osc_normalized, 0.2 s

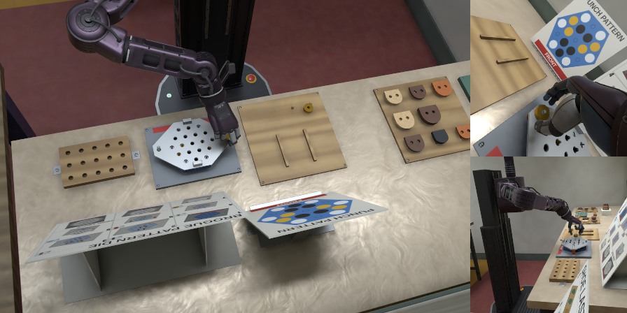R 459 -137 873, 0 0 -100, 95 30 0, 37, tips 13 15 104, 20 65 105, 5 65 105, -9 34 54, -18 33 49. Base. Camera 964 -362 1908, -38 20 -90, 29 95 9

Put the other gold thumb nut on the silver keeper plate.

[0.001, 0.000, 0.065, 0.000, 0.000, 0.000, 0.07, 0.000, 0.000, 0.000, 0.000, 0.000, 0.000, 0.000, 0.000, 0.000, 0.000, 0.000, 0.000, 0.000, 0.000, 0.000, 0.000, 0.000, 0.000]
